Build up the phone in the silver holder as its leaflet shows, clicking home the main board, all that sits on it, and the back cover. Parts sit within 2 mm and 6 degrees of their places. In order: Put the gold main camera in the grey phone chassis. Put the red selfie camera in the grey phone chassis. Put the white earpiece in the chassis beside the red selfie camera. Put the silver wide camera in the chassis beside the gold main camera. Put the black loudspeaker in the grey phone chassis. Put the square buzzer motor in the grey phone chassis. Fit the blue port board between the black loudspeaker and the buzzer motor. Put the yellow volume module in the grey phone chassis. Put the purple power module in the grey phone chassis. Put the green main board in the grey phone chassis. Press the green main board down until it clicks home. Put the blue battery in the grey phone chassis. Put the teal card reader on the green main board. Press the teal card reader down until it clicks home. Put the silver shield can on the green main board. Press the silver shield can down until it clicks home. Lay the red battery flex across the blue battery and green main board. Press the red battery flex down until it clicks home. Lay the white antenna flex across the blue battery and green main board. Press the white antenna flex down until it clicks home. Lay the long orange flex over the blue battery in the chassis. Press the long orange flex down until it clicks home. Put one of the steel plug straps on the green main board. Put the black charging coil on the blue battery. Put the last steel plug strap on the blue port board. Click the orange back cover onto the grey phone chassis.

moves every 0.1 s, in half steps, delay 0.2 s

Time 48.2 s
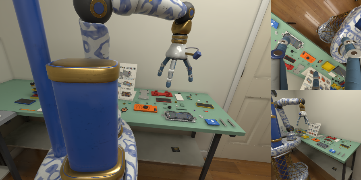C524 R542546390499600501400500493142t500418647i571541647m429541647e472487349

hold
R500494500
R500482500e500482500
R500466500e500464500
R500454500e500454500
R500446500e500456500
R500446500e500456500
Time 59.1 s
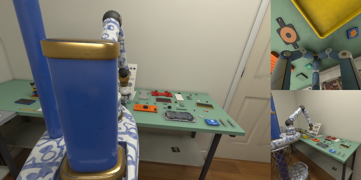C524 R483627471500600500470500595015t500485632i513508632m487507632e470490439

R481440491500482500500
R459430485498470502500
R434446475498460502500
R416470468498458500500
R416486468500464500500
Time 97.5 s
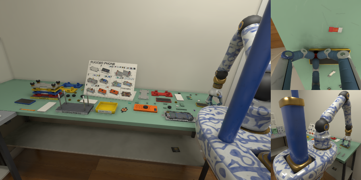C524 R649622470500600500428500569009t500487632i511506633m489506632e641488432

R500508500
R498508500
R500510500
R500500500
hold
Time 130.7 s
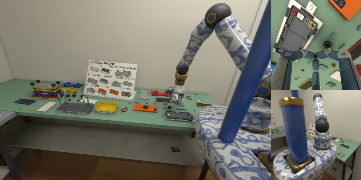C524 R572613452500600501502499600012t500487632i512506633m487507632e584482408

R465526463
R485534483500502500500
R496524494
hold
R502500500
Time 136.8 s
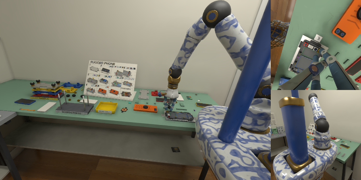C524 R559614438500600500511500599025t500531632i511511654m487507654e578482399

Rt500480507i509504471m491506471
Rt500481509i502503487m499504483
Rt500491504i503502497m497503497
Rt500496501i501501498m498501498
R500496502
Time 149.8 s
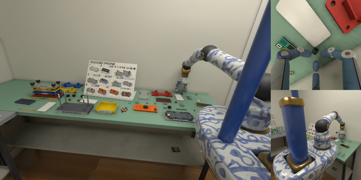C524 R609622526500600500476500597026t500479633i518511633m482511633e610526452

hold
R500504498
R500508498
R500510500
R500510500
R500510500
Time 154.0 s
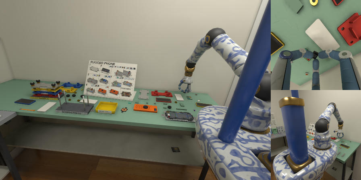C524 R608613506499600501478499597016t500484633i513508632m486508633e607503442

R475498384498516498500
R475498384498516498500
R475498384498516500500e477458444
R475498384498518500500
R475498386498518500500
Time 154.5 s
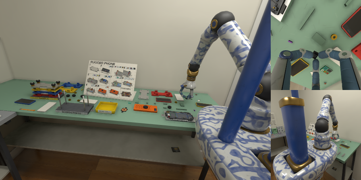C524 R601613475500600501491499600016t500484633i513508632m486508633e602486427

R475500392498514500500t500501499i498498498m503497498
R478502399498512500500
R481510415498510500500
R487520431498508500500
R491530459
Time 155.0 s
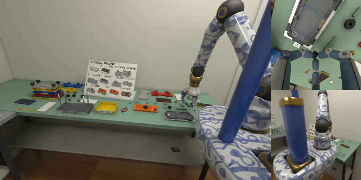C524 R595613447500600501505499600016t500483633i514507632m486507632e598477412

R497534482498502500500
R500522494
hold
hold
hold
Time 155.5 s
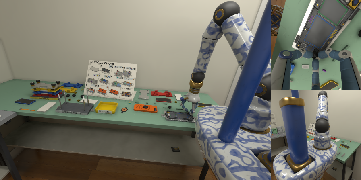C524 R594620439500600500508500600016t500483633i514507632m487507632e597479415

R500510506
R501518510498500502500
R501514508
hold
hold
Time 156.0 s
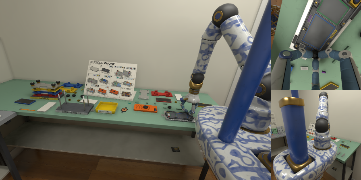C524 R594622440499600499508501600016t500483633i514507632m487507632e597481417

hold
R500500500
hold
R502502500502500498500
R502504500t500503498i499498499m502498498
R502506500
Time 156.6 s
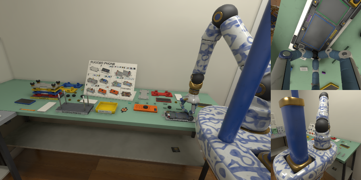C524 R594622440499600499508501600016t500483633i514507632m487507632e598481418

R500506500
R500504500
R500504500
hold
hold
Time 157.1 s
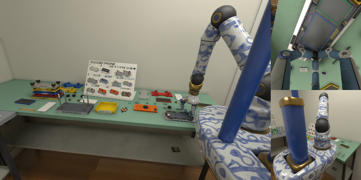C524 R594624440500600500508500600016t500483633i514507632m486507632e597482419

R500500500
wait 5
Rt500501499i499500499m501499499
Rt500501500i499500500m501500500
Rt500499500i501500500m499500500
Rt500498500i502501500m498501500
Rt500497500i503501500m497501500
Ri503502500m497502500
Rt500498500i502502500m498502500
hold
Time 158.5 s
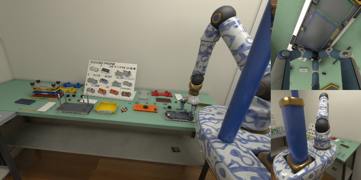C524 R594624440500600500508500600020t500481632i516507632m485508632e597482419

Ri500502500
Rm499501500
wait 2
R502474502t500501500i500499500m501500500
R507450508t500503499i497498498m504498498
R525444532500498500500t500501500i499499500m501500500
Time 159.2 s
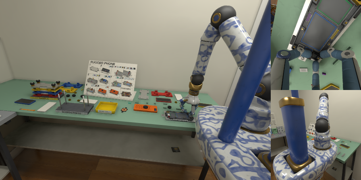C524 R594624440500600500508500600025t500479632i517510632m482510632e597482419

R545454561500496500500t500502499i497498499m503498499
R561474585498494500500t500500501i500500501m500500501
R572492597500494498500i501501501m499501501
R574502600500494498500
R574502600500492500500
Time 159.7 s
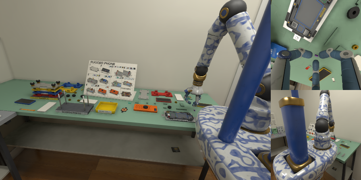C524 R604612454499600500504500600020t500481632i515509632m485509632e603477415

R576500600500492500500
R576500600502492500500
R574502602502492500500
R574502602502494500500
R574502600502494500500
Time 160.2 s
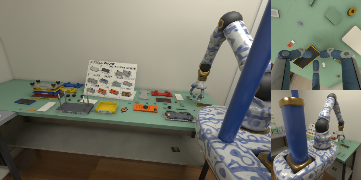C524 R624613481500600499497501600022t500481633i516510632m484510632e613486430

R574502600502494498500e534560549
R566506601e530570550
R550510600502498500500e532578548
R527522588
R506532576
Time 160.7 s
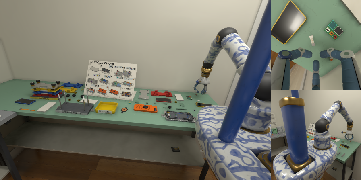C524 R642613508500600499492501600022t500481633i516510632m484510632e623502444

R494538557
R495536539
R496522520
hold
hold
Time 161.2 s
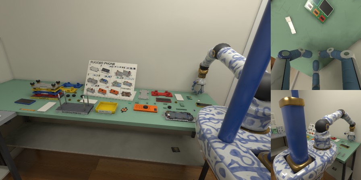C524 R645622523500600499492501600022t500481633i516510632m484510632e628522453

hold
R500500500
R498502502
R498506506502498500500
R499508508
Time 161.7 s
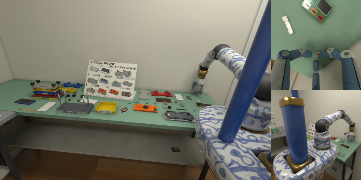C524 R644622524500600500492500600022t500481633i516510632m484510632e628523453

R499508508500498500500
R499508508500498500500
R499508508
R498508504502498500500
R500510500
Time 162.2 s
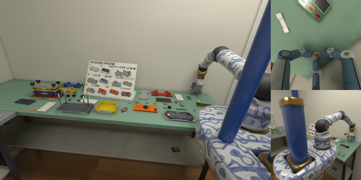C524 R644624526500600500490500600022t500481633i516510632m484510632e628526454

R500510500
R500510500
R500508500
R500510500
R500510500
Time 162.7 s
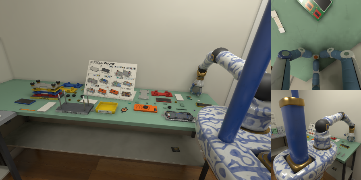C524 R643627527500600501489499599022t500481633i516510632m484510632e628528454

R500510500
R500500500
Ri500500501
hold
hold
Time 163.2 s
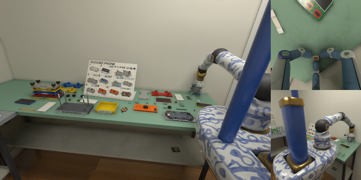C524 R643628527500600501489499599022t500481632i516510632m484510632e629529455

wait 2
R502498500i500499500
R502494500t500502500i498498500m502498500
Rt500505500i496497500m504497500
Ri496498500
Rt500504500i495498500m504498500
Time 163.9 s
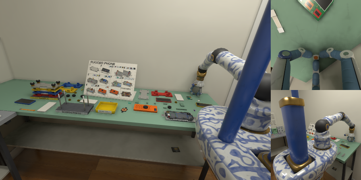C524 R644627527500600501489499599020t500482633i515509633m484509632e629529454

Rt500499500i499500500m501500500
Rt500501498i497498497m503498497
Rt500502498i496498497m504498497
hold
Rt500503499
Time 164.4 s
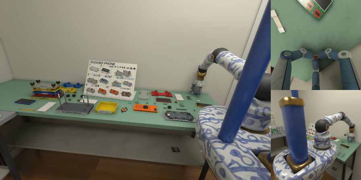C524 R644627527500600501489499599013t500485632i512507632m487507632e629528454

hold
hold
R500480494
R501460484
R501446458
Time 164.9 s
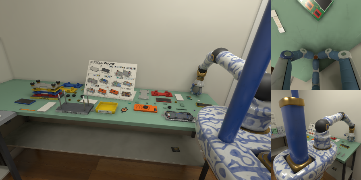C524 R644627526500600501489499599013t500486632i512507632m487507632e629528454

R505446431500498500500
R509458405498488500500
R515472386496472500500
R518482378496450498500
R518488378498432498500
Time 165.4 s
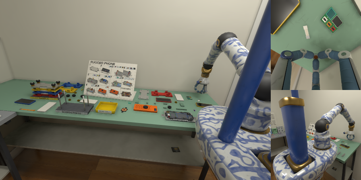C524 R645615510500600502483498599013t500486632i512507632m487507632e627507447

R519492384496422500500
R519492388496418500500
R519492390496418500500
R517492388496420500500
R518492392496426500500
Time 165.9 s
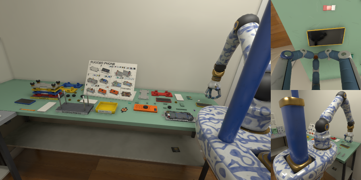C524 R651612480500600502427499569013t500486632i512507632m487507632e635487432

R516492400496434500500
R515494411498450500500
R512496427498466500500
R507498457498482500500
hold
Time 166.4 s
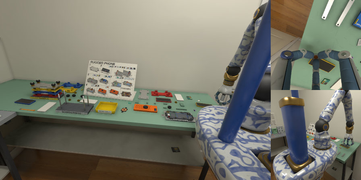C524 R655611453500600501402500518013t500486632i512507632m487507632e644476417

hold
hold
hold
B500502500
B500506500
B500511500
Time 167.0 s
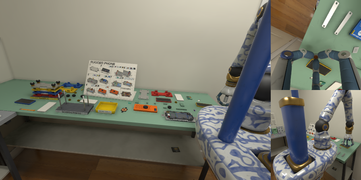C524 R656610450500600500401500513013t500486632i512507632m487507632e645475414

R498498500 B501515500
B501520500
B501524500
B501528500
B501532500
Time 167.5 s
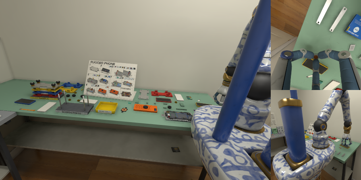C524 R650610451500600500401500513013t500486632i512507632m487507632e639475415

Rt500503498m502498499 B501536500
B502540500
B502543499
Rt500502498i498498499 B502547499
B502549500
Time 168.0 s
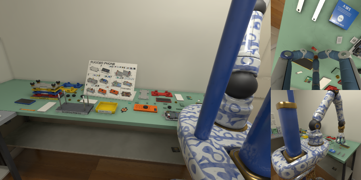C524 R632610453500600500401500513013t500486632i512508632m487507632e621475417

B502552500
B502554500
B502556500
B502558500
B502559500
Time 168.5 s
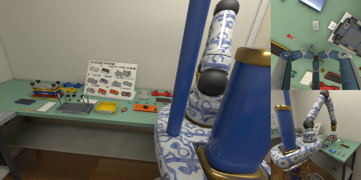C524 R606610456500600500401500513013t500486632i512507633m487507632e595475420

B502560500
B502561499
B502560499
B502561500
B502561500
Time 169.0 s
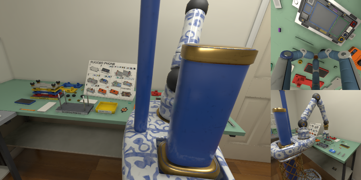C524 R574610459500600500401500513013t500486632i512507633m487507632e564475424

B502560500
B502559500
B502557499
B502555499
B502553500
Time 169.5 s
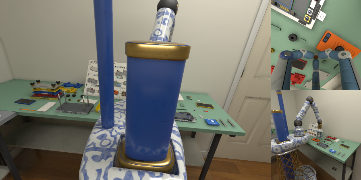C524 R542610463500600500401500513013t500486632i512507633m487507632e532475427

B502551500
B502549500
B502546500
B502543500
B502539500
